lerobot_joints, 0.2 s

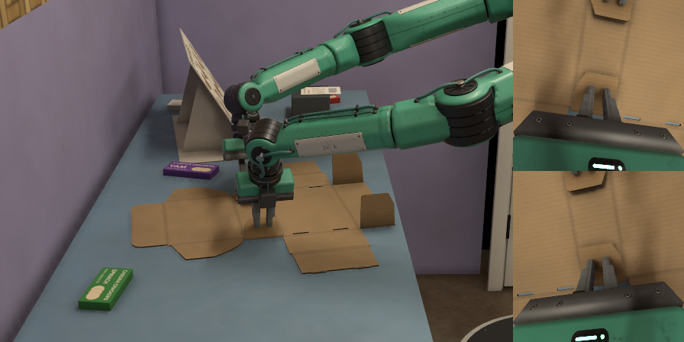R joints 71 12 -80 41 92 -71 -66, 777 -86 22, 0 34 -94, 100 -1 0, 15. L joints 73 11 -85 40 97 -69 -67, 778 75 22, 1 -35 -94, -100 1 -1, 15. Torso joints 633. Base. Camera 1005 1595 727, -13 -92 -36, -99 16 -4
{"right_j1.pos": 71.2, "right_j2.pos": 12.1, "right_j3.pos": -79.7, "right_j4.pos": 40.9, "right_j5.pos": 91.8, "right_j6.pos": -70.9, "right_j7.pos": -65.7, "right_grip.pos": 14, "left_j1.pos": 72.8, "left_j2.pos": 11.3, "left_j3.pos": -84.6, "left_j4.pos": 40.2, "left_j5.pos": 96.6, "left_j6.pos": -68.5, "left_j7.pos": -66.7, "left_grip.pos": 14, "t1.pos": 633.1, "forward.pos": 0.0, "left.pos": 0.0, "turn_left.pos": 0.0}

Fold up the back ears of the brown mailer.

{"right_j1.pos": 73.0, "right_j2.pos": 13.4, "right_j3.pos": -81.4, "right_j4.pos": 43.7, "right_j5.pos": 93.6, "right_j6.pos": -71.6, "right_j7.pos": -63.8, "right_grip.pos": 14, "left_j1.pos": 74.1, "left_j2.pos": 12.7, "left_j3.pos": -84.6, "left_j4.pos": 43.3, "left_j5.pos": 96.5, "left_j6.pos": -69.6, "left_j7.pos": -64.6, "left_grip.pos": 14, "t1.pos": 633.3, "forward.pos": 0.1, "left.pos": -0.2, "turn_left.pos": 0.0}
